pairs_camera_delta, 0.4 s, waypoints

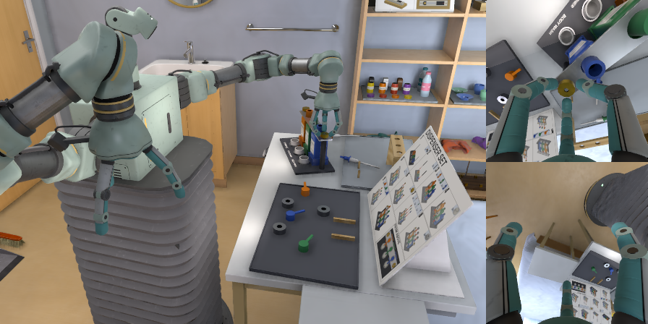R -189 60 667, 2 88 47, 30 -45 84, 142, tips 0 -82 147, 71 41 147, -71 41 147. L 292 -111 1414, 2 88 47, 14 -47 87, 33, tips 0 25 146, 22 -12 147, -21 -13 147. Base. Camera 1537, -2 -88 -47

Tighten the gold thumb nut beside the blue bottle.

R: position x=+0 y=+0 z=+0 rotation rx=-0.1 ry=+0.0 rz=+0.0 thumb thumb_x=+0 thumb_y=+0 thumb_z=+0 | L: position x=+0 y=+1 z=+0 rotation rx=-1.4 ry=-50.7 rz=-26.9 grip=+1 thumb thumb_x=+0 thumb_y=-2 thumb_z=+0 index index_x=-1 index_y=+0 index_z=-1 middle middle_x=+1 middle_y=+1 middle_z=+0
